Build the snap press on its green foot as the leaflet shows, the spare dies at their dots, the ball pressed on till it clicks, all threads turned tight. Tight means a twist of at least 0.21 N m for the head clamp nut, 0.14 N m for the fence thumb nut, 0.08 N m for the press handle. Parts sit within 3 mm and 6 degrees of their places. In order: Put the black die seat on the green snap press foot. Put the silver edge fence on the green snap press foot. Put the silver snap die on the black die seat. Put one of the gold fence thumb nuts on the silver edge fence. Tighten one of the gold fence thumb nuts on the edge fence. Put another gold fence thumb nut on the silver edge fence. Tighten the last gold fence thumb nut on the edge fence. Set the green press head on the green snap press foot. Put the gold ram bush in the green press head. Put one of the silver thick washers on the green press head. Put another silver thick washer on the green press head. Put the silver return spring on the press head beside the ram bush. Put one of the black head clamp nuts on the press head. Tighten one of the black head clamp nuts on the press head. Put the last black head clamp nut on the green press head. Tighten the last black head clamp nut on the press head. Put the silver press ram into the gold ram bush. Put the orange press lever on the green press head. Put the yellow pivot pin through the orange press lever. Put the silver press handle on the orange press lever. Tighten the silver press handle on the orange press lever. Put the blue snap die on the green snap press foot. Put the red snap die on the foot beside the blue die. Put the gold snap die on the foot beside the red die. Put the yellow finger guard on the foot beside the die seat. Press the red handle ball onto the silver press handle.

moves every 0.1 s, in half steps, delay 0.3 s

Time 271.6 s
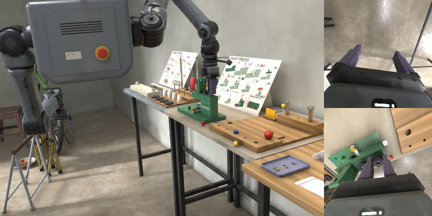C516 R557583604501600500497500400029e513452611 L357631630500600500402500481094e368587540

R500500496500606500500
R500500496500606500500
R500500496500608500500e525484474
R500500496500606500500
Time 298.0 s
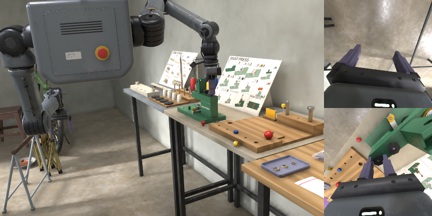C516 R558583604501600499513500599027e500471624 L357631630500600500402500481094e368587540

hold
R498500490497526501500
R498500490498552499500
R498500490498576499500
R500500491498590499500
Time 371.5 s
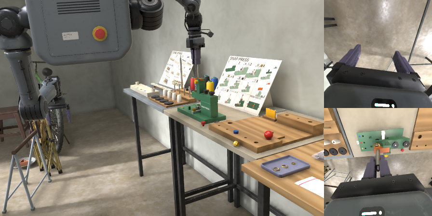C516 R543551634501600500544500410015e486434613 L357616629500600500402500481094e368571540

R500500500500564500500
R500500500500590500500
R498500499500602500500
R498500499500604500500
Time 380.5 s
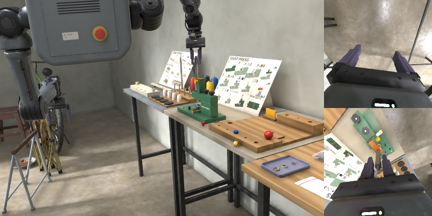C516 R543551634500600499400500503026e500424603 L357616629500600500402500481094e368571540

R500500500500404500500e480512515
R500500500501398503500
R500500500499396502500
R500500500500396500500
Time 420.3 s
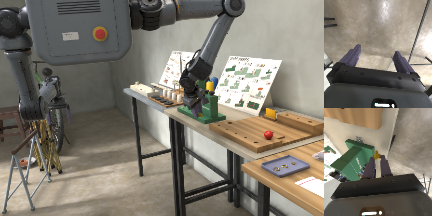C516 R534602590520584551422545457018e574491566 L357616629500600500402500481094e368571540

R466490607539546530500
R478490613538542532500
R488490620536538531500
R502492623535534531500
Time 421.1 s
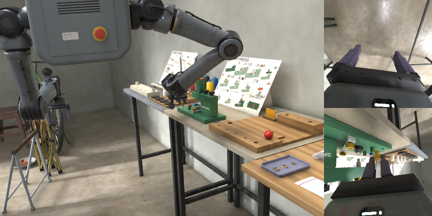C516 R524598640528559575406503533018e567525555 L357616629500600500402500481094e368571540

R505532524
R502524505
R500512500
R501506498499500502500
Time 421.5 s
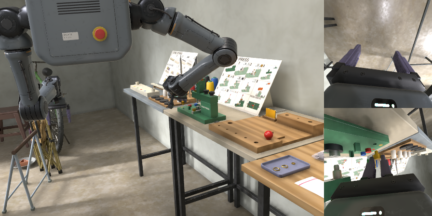C516 R525603654529558577406500535018e564532557 L357616629500600500402500481094e368571540

hold
hold
hold
hold
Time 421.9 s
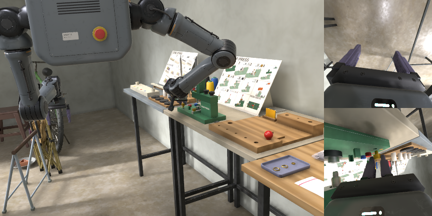C516 R525605654528558576406499535018e564532557 L357616629500600500402500481094e368571540

R502502501501500498500
R503506499502500496500
R503508499503500497500
R503510499
R502510501
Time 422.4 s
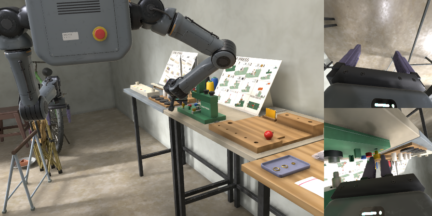C516 R526606653529557577406500535018e563533557 L357616629500600500402500481094e368571540

R500512500
R501512498
R501508498
R501506498
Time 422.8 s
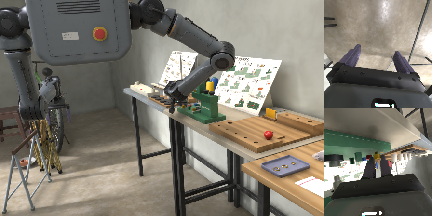C516 R526608654529556578406500535018e562535556 L357616629500600500402500481094e368571540

hold
hold
R500500500500500500500
hold
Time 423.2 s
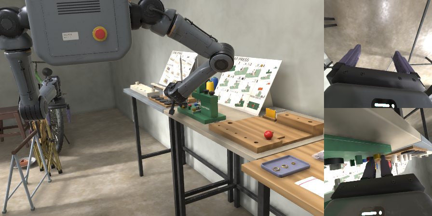C516 R526609654529556578406500535018e561536556 L357616629500600500402500481094e368571540

hold
hold
R500500500500500500511
hold
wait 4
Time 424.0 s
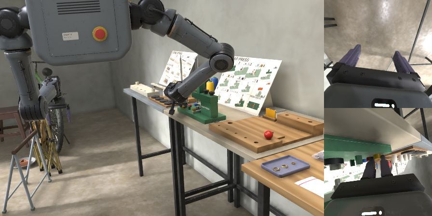C516 R526609654529556578406500535029e561536556 L357616629500600500402500481094e368571540

R500494500
R500482500
R500472496499494497500
R498470484497486492500
R498470471496478489500
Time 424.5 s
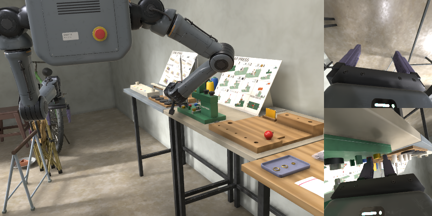C516 R526608653529556578406500535029e562535556 L357616629500600500402500481094e368571540

R495472463495470487500
R495474456495462482500
R496474450495454476500
R497476444495448472500
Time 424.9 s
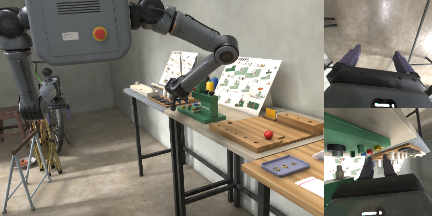C516 R525602650524556580403505525029e567526557 L357616629500600500402500481094e368571540

R499478443493446471500
R504482443494444469500
R508486442495442467500
R510488443497442468540
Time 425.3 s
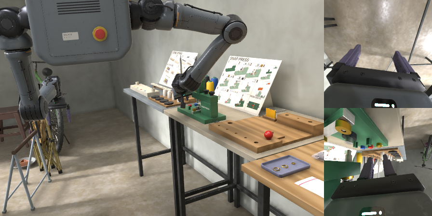C516 R524595637503557582404526485029e574500563 L357616629500600500402500481094e368571540

R513490447497442468540
R516494448497442468540
R520496450499440469540
R524496451498440471530
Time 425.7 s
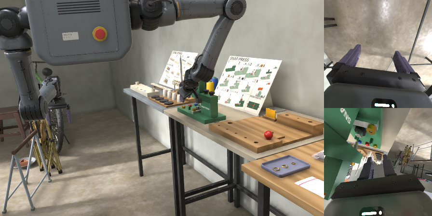C516 R526592624482562576429546446029e573481572 L357616629500600500402500481094e368571540

R526498452498442471500
R527498455498442471500
R528498456497440472500
R532500457499440473500
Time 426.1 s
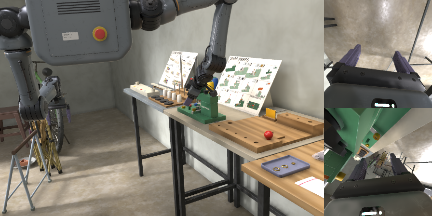C516 R531591613466570563474557422075e568469580 L357616629500600500402500481094e368571540

R534500458499440473500
R536500459499440473500
R540502465500438476500
R541502468500438476500
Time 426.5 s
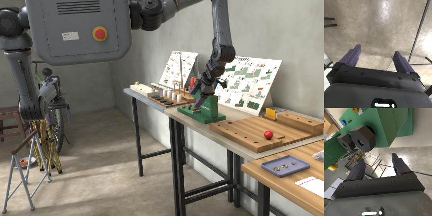C516 R538591603457579543524556421076e561462588 L357616629500600500402500481094e368571540

R544502469500438476500
R547502473500438476500
R551502474500438476500
R555504480499438478500
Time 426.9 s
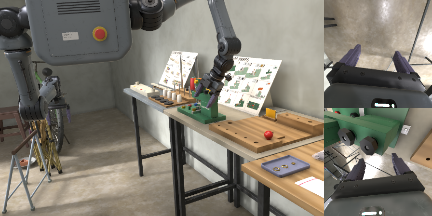C516 R547591595458588522568547443076e554459597 L357616629500600500402500481094e368571540

R557504484501438478500
R561506486501436478500
R564506489499436478500
R567506492501436478500
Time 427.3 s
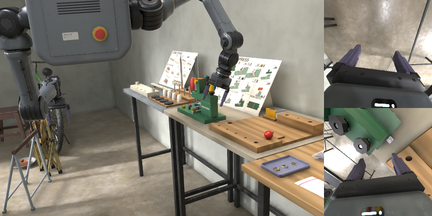C516 R558592590468595504593532484076e546460606 L357616629500600500402500481094e368571540

R568508495501436478500e478524525
R571508497501436478500e478528525
R572508499501436478500e478532525
R574508502500436480500e485534520
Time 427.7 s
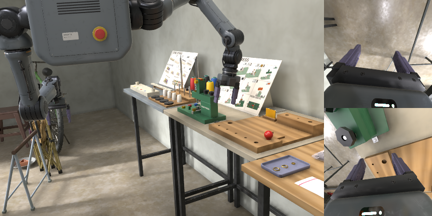C516 R573593587485599492593517532076e540466613 L357616629500600500402500481094e368571540

R575508505500434480500
R576508505500434480500
R576508507498436479500
R576508507498436479500
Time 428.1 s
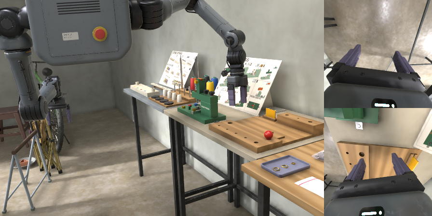C516 R589595588505599490568504574076e537474617 L357616629500600500402500481094e368571540

R575508509500434480500e513540495
R573508508500434480500e522542490
R572506510500436480500e522544486
R565506511500442480500e523538484
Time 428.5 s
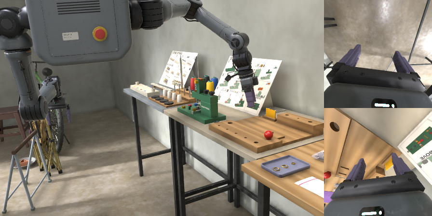C516 R606597589524597497523498597076e538484618 L357616629500600500402500481094e368571540

R552504510500454485500
R539504506500464489500
R526504505500474491500
R516502503501484494500
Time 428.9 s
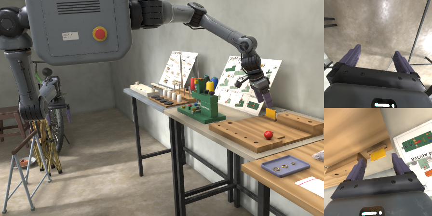C516 R621598592536593511476498597076e543493614 L357616629500600500402500481094e368571540

R508500501502492496500
hold
R502500501
R502500501500500500500
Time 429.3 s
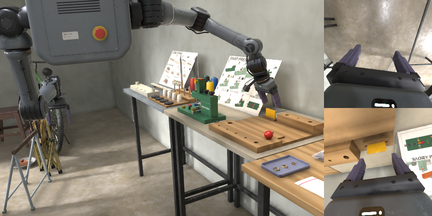C516 R627599593538591517459500591076e545496612 L357616629500600500402500481094e368571540

R500500500
hold
hold
R498514499500498500500
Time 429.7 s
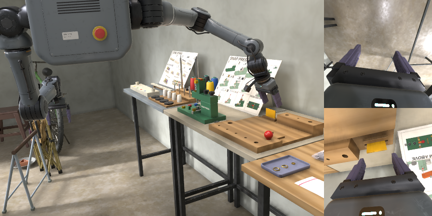C516 R627599593539590518458500591076e545496612 L357616629500600500402500481094e368571540

R498528499498496499500
R499538497
R500540500e512516488
R500530500e512514488
R500518500
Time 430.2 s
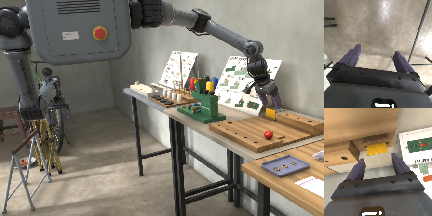C516 R627603593539590518457501590076e546499611 L357616629500600500402500481094e368571540

R500510500
hold
hold
R500500500500500500460
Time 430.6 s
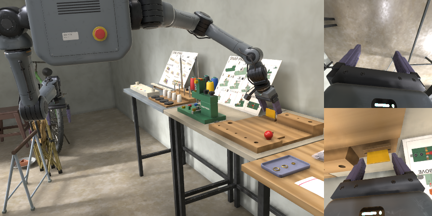C516 R627609592539590518457501590076e547502610 L357616629500600500402500481094e368571540

R497500501500500500460
R497500501500500500460
hold
R502500501500498500460
R502500501500498500490
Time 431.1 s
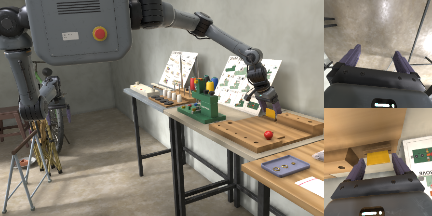C516 R627609592539590518457501590069e547502610 L357616629500600500402500481094e368571540

R500500500500500500490
R500500500500500500490
hold
hold
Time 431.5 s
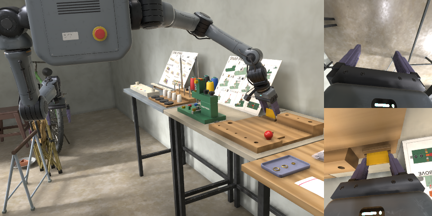C516 R627609593538591518456501590059e547502610 L357616629500600500402500481094e368571540

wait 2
R500484500
R500468500500502500500
R490462507500506504500
R475462513499512508500
R452456529497522512500e460452535
R432452549498532514500e444436543
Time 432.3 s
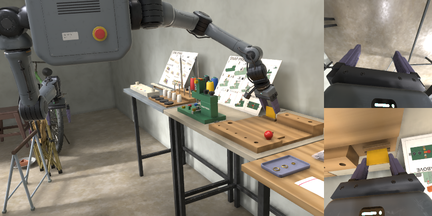C516 R626605593538591517458501591059e545498612 L357616629500600500402500481094e368571540

R423454564497540516500e430432543
R417458575496544514500e423436540
R415462578495544511500e419440534
R413468582496544509500
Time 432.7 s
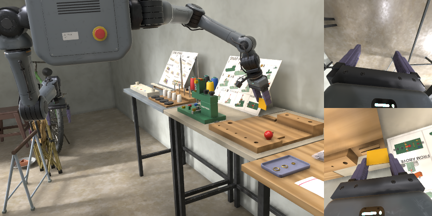C516 R615594601532594510476498597059e533486621 L357616629500600500402500481094e368571540

R414474585498546505500
R415476583497546503500
R412478581497546503500e438456506
R412482581497546501500e447460501
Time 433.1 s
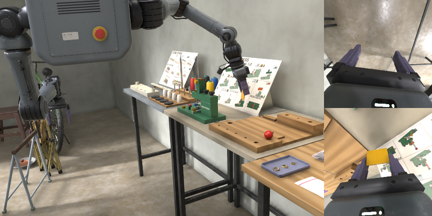C516 R595586619526597497511500599059e515473627 L357616629500600500402500481094e368571540

R410486580497548497500e449472501
R407490577495548496500e451482502
R401496570496550494500e445504506
R396506557495552491500e434528510
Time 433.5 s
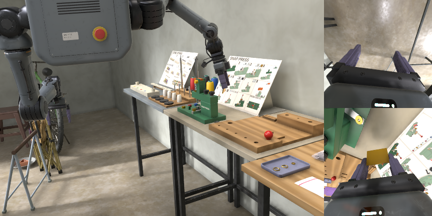C516 R576582637522597487545502589059e502465628 L357616629500600500402500481094e368571540

R398524532492548492500e439542510
R409540503492544492500e450550509
R435554473491538491500e462558507
R458560457490530493500e471562507
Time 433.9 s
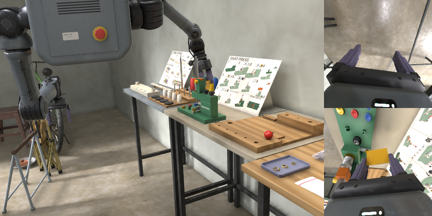C516 R556581650521595476573502569059e492467629 L357616629500600500402500481094e368571540

R480552461493520495500e481556504
R495538476497510497500e492538503
R500522489e499520502
R501510498
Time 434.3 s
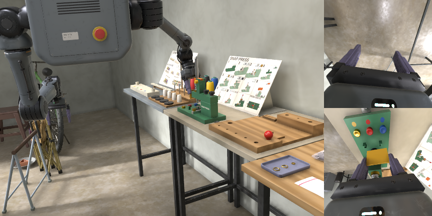C516 R540594645518591463590501544059e482483631 L357616629500600500402500481094e368571540

hold
hold
hold
R500502500
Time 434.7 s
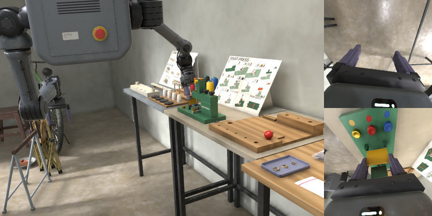C516 R540598643518591462591500541059e482486631 L357616629500600500402500481094e368571540

R497506501500498500500
R497510501
R497512501500498500500
R500510500
R500510500
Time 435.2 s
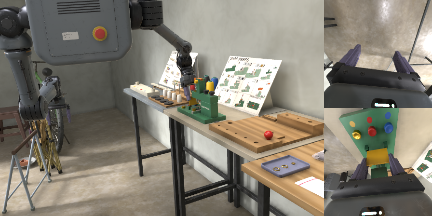C516 R540600643518591462591500542059e482487631 L357616629500600500402500481094e368571540

R500512500e498516499
R500512500e497520501
R500510500e498516499
R499510502e500512500
